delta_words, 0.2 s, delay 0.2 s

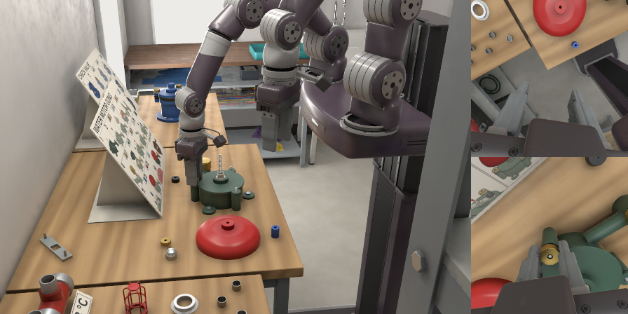R -117 617 1160, 0 100 0, 33 0 94, 25. L 83 386 893, -1 100 1, 53 0 85, 54. Base. Camera 1545, 0 43 90, 100 1 0

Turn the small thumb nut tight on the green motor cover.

R right 0 cw 48 close 25 L right 0 tipaway 0 B500500500
